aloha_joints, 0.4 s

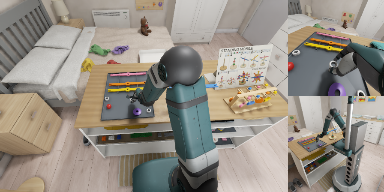R joints -17 30 128 -25 43, 558 189 847, 15 48 -87, 96 -27 2, 14, tips 15 25 124, 15 65 125, 7 43 66. Torso joints 573. Base. Head -5 50. Camera 17 166 1520, 64 -6 -77, -10 -100 0
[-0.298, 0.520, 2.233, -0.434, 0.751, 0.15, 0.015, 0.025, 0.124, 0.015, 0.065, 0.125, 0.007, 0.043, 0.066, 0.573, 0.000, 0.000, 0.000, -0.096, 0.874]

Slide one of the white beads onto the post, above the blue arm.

[-0.159, 0.311, 2.328, -0.322, 0.754, 0.00, 0.015, 0.030, 0.123, 0.015, 0.060, 0.124, 0.007, 0.043, 0.066, 0.573, 0.000, 0.000, -0.001, -0.096, 0.874]
